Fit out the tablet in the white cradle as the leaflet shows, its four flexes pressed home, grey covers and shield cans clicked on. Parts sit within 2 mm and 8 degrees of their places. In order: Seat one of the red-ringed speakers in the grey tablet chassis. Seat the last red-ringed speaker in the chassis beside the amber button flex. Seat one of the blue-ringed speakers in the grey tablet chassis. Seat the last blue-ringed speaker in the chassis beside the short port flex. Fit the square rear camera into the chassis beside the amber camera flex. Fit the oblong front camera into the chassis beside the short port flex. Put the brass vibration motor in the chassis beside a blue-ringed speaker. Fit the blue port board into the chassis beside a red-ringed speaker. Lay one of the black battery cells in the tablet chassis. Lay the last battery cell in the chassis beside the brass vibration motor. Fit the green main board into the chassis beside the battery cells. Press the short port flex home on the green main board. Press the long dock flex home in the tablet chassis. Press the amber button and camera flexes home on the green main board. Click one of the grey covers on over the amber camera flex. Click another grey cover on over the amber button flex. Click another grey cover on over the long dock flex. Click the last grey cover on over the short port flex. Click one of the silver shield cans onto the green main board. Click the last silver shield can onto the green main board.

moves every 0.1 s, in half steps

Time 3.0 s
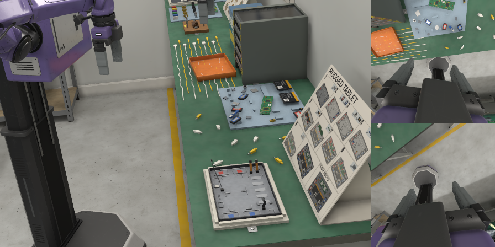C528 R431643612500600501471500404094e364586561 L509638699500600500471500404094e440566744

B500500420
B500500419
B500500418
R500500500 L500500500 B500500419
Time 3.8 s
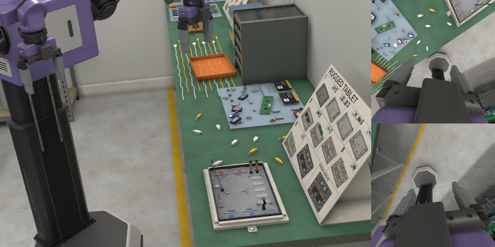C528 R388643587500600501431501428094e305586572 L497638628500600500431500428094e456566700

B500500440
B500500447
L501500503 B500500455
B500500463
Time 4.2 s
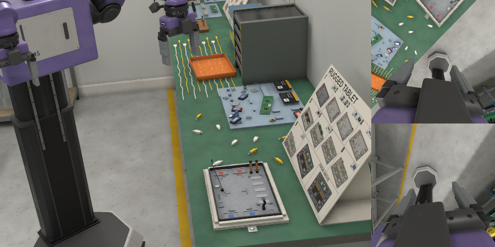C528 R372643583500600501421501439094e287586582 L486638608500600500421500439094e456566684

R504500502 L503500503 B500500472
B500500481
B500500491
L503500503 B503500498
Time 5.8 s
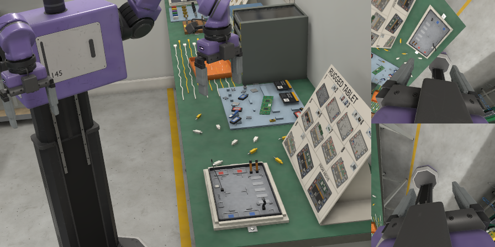C528 R399643532500600501417501445094e315585536 L514638549500600500417500445094e489566628

B565500501
L499498502 B560500501
B555500501
B548500500
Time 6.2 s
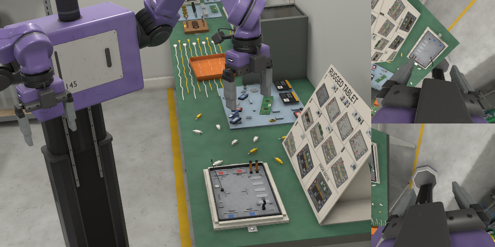C528 R414643510500600501417501445094e329585514 L529638528500600500417500445094e504566606

B540500500
B531500500
B522500500
B513500500
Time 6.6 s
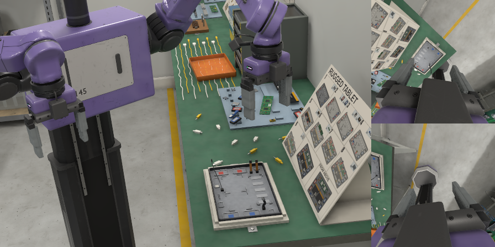C528 R421643499500600501417501445094e337585502 L536638516500600500417500444094e512566595

B504500503
B500500513
B499500528
R503498503 L503500503 B500500544
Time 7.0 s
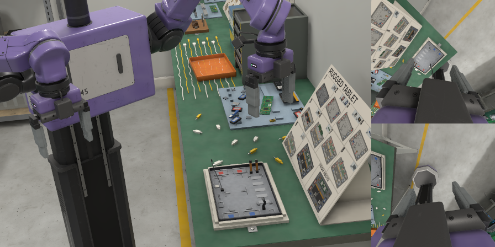C528 R425642498501600500419501441094e342585498 L540638520500600500419500441094e513566598

B500500556
L507502503 B500500565
R504500502 B500500570
B500500572
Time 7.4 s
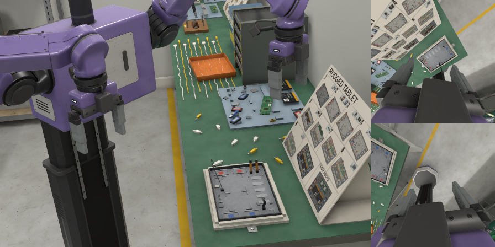C528 R446643502500600501431501427094e363585487 L554638545500600500431500427094e512566616

B500500570
B500500564
B500500554
B500500542
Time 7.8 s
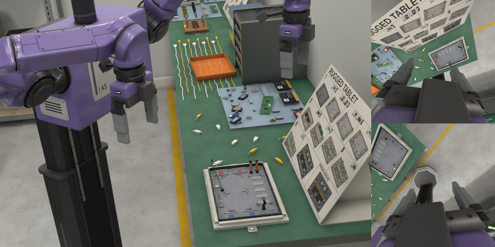C528 R465642510500600500446500416094e386585479 L563638574500600500447500415094e508566635

L499500497 B500500528
R496500498 L497500497 B500500513
R495500496 L498500495
hold
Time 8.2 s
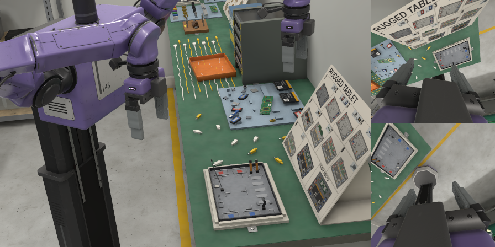C528 R469642513500600500451500413094e393585478 L564638581500600500451500413094e506566640

R499500497
L500500500
hold
hold
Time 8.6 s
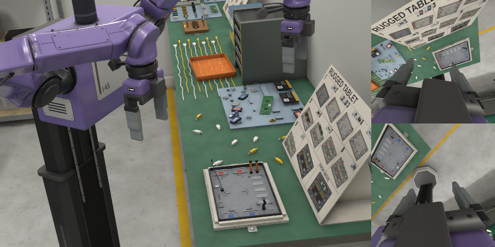C528 R469642513500600501451500413094e393585478 L564638581500600500451500413094e506566639

hold
hold
R489500480
R479500463
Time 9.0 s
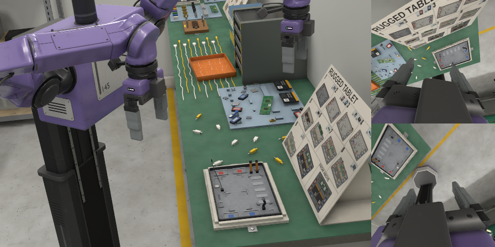C528 R469642512500600500451500413094e392586478 L564638581500600500451500413094e506566639

R473500452
R472500453
R479500467
hold
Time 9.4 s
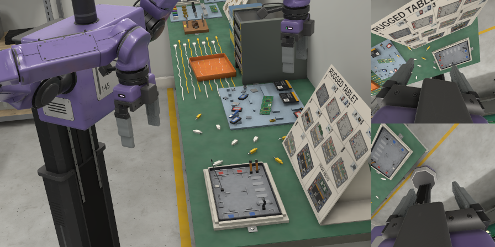C528 R464642505500600501451501413094e386591476 L563638581500600500451500413094e506566639

hold
hold
hold
hold
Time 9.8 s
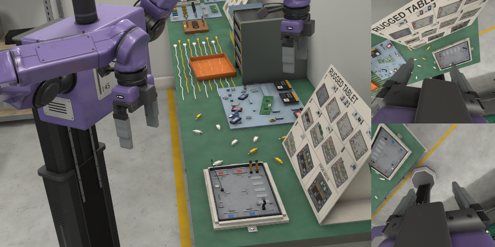C528 R464642504500600501451501413094e385592476 L564638581500600500451500413094e506566639

L498500499
L497506501499500502500
L496518505500500506500e513510510
L492534510498500510500e526520522
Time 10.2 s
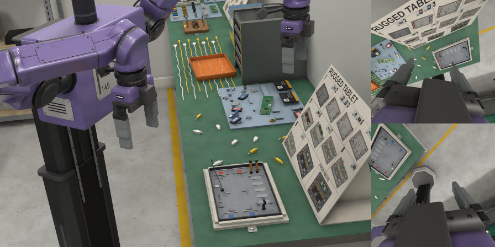C528 R464642504500600501451501413094e385592476 L563639581499600500451499413094e507566640

L485550515497500516500e537530531
L479564519496500520500e543540542
L475574524494500524500e552552552
L469582528491500527500e556564563
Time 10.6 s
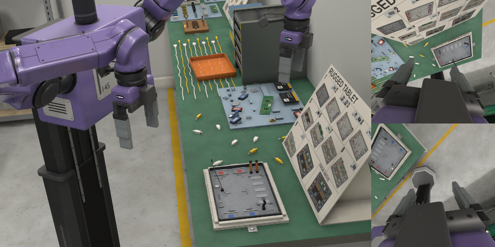C528 R464643504500600501451501413094e385592476 L561647583491600498451494413094e513572646

L466586534489498530500e556576573
L463590541488496530500e553588585
L463590547486494529500e547598596
L464588554485490526500e534604605
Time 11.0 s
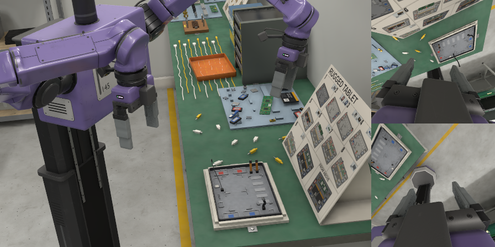C528 R464642504500600501451501413094e385592476 L555663589473596491455479413094e522585659

L468582565484486523500e520612613
L473578575485480520500e502616620
L480572589487476514500e481616627
L485568602489472511500e462608627
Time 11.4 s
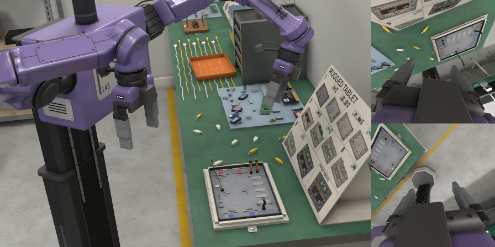C528 R464643504500600501451501413094e385592476 L550675599464591481465468412094e524604678

L492562616491466505500e439598629
L499558632498462499500e422582623
L502550646504458495500e405566616
L501542659510458491500e392548607
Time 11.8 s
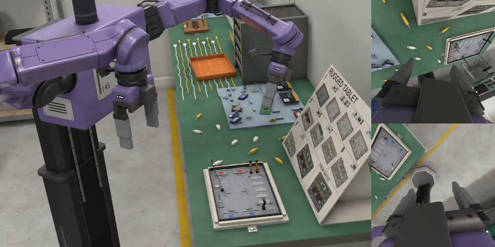C528 R464643504500600501451501413094e385592476 L549686621467590470485464408094e512618699

L499534669514458487500e385534597
Re500494500 L494524673521458485500e378516583
L489514676526458485500e379500571
Re501506498 L485504674530460485500e384484555
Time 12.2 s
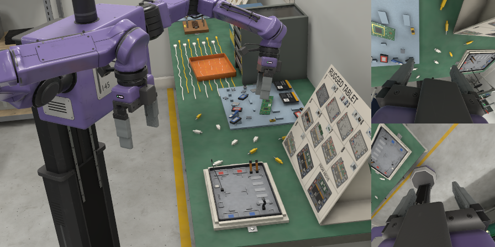C528 R464642504500600501451501413094e385591476 L548691645480594471503471404094e492623713

L485492665531464483500e392474541
L481484653532470485500e403468531
L480478635531474487500e415462521
L482476616529478488500e429466514
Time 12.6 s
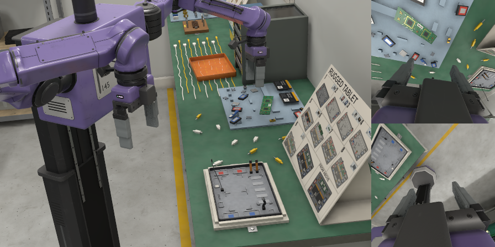C528 R464642504500600501451501413094e385592476 L545689675494599487523489403094e475618719

L483476593525482491500e445470507
L486480570518488493500e457474504
L490486546512492496500e473482502
L494492524507496499500
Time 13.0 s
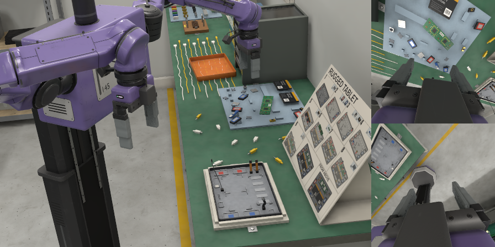C528 R464642504500600500451501413094e385592476 L542686688500600498531498405094e466614720

hold
hold
hold
L512506492
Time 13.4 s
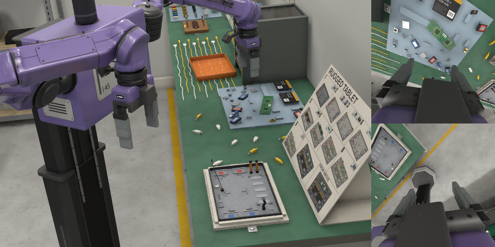C528 R464642504500600500451500413094e385592476 L542685689500600500532500405094e466613720

L527514481
L556532459
L585548438
L606560423
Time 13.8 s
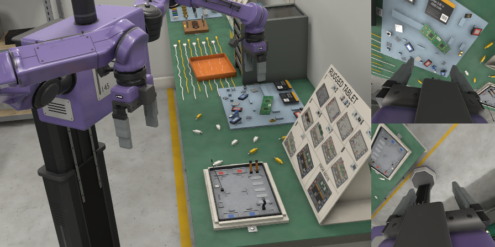C528 R464642504500600500451501413094e385592476 L547688686500600500532500405094e476615719

L618564415501502498460
L622566412501502498460
L620566411501502498462
L605560420
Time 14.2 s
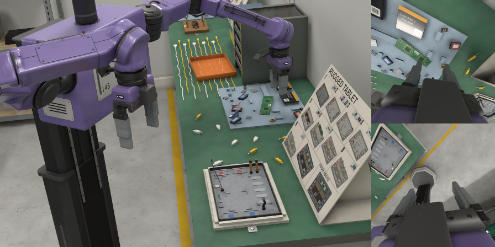C528 R464642504500600500451501413094e385592476 L569700671499600500531501405052e499622710

L586552434
L562540455
L540532471
L521520485
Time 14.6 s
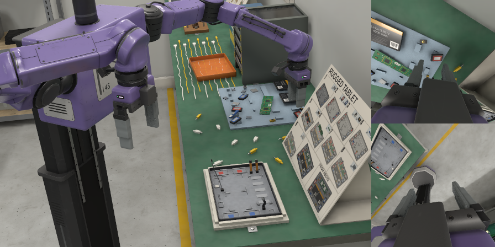C528 R464643504500600501451501413094e385592476 L580707662499600500531501405047e511627699

L509512493
hold
hold
hold
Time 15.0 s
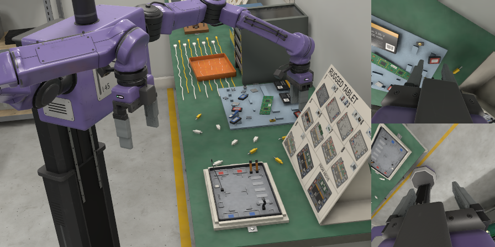C528 R464642504500600501451501413094e385592476 L582709661500600500531500405047e512627698

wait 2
L502514496500510500500
L501530492500518500500
L501542492500518500500
L500542494500514500500
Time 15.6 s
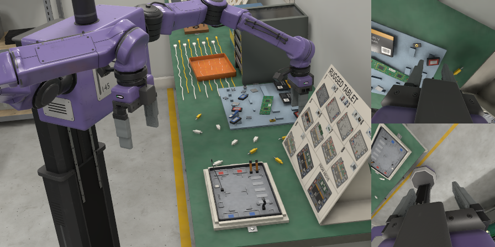C528 R464642504500600500451501413094e385592476 L582713660500600500524500403047e513628697

L501536498
L500526500
L499516502
hold
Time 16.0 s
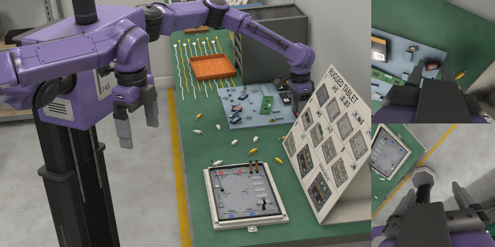C528 R464642504500600501451501413094e385592476 L582718660500600500521500402047e514630695

hold
hold
L500500500500500500485
hold
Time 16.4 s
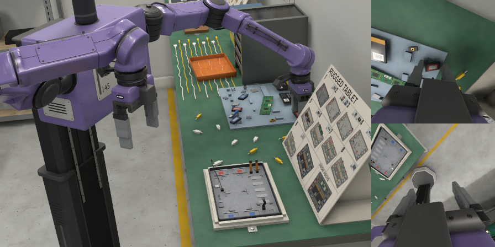C528 R464642504500600501451501413094e385592476 L582718660500600500521500402033e514630695

hold
hold
hold
hold
L500500500500500500513
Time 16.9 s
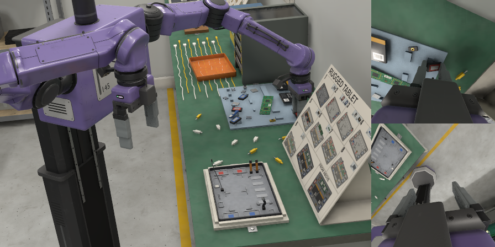C528 R464642504500600501451501413094e385592476 L582718660500600500521500402035e514630695

L500498500
L500484500
L500466500
L500446500
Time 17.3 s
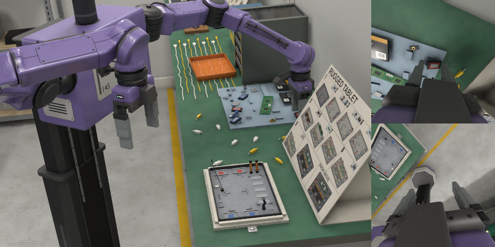C528 R464642504500600501451500413094e385592476 L583715660500600500521500402045e514629696

L500440500
L499456497500500500503
L500482500
hold
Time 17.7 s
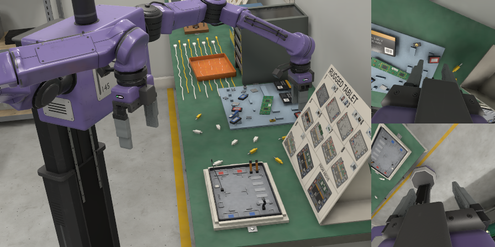C528 R464642504500600501451501413094e385592476 L582709660500600500521500402048e512627698

L500504500
hold
hold
hold
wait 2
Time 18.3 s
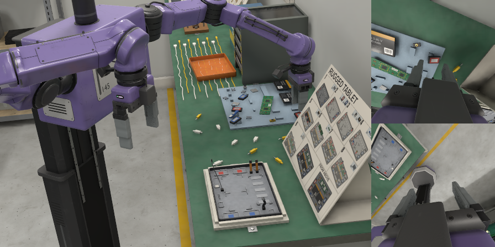C528 R464642504500600501451501413094e385592476 L582709660500600500521500402048e513627698

L502512496515498500493
L503522493530496500500
L504536491538494498500
L505542493536494498500e530526454
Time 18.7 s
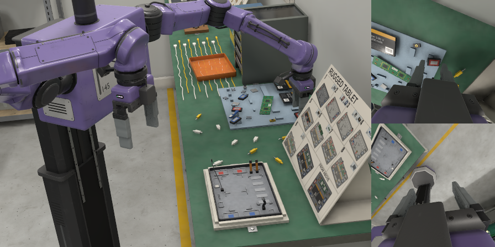C528 R464642504500600500451500413094e385592476 L583713659500599515523515404041e516628694

L503540499525496497500
L498534504513498499500
hold
L499510502
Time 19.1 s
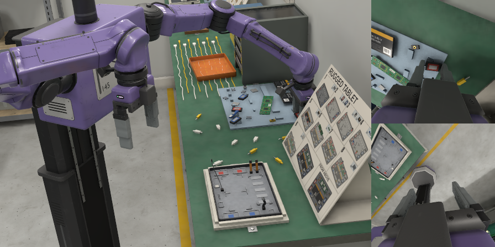C528 R464642504500600500451500413094e385592476 L583718659500597523524523406041e519632689

hold
hold
hold
L500500500500500500491
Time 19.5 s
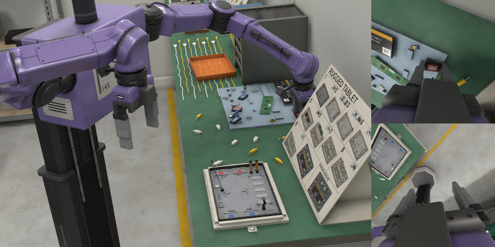C528 R464643504500600501451501413094e385592476 L583719659500597523524523406038e519632689

hold
hold
hold
L500498500
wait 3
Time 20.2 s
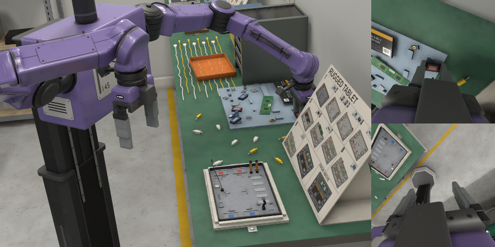C528 R464642504500600501451501413094e385592476 L583718659500597523524523406037e519632689

L503480503500498500500
L500460500500500500500
L478440484498512504500
L449434461497528507500
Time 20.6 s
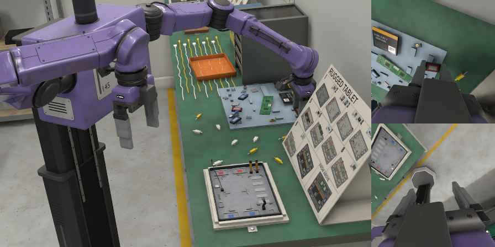C528 R464643504500600501451500413094e385592476 L583714659500597523523522405037e518630691

L414442436494546510500
L390460415492560514500
L375480400491570516500
L374492393491574516500e492502510
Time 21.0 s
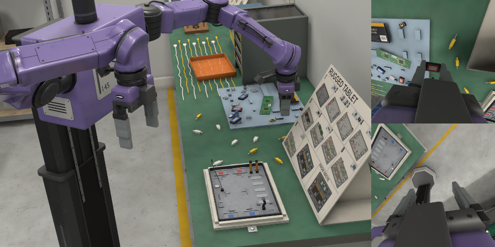C528 R464642504500600501451500413094e385592476 L565706644501598518488518402037e514626696

L375500389491576516500e500510500
L376502387490576513500
L379502384490576513500
L381500381489576511500
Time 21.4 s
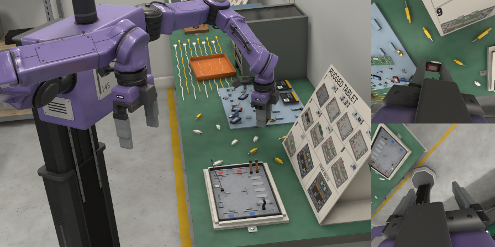C528 R464642504500600500451500413094e385592476 L545706626500599513447511416037e515628695

L386500378489576511500
L389500377490576509500e539522438
L391500376490576509500e542528420
L393500373489574506500e542532411
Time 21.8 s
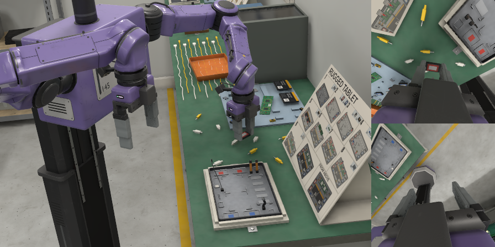C528 R464642504500600500451500413094e385592476 L528706606500600508416504446037e522631685

L397504368489574506500e542532396
L401512369488574504500e535536387
L416528385490564502500e523542393
L434542409491550501500e509546411
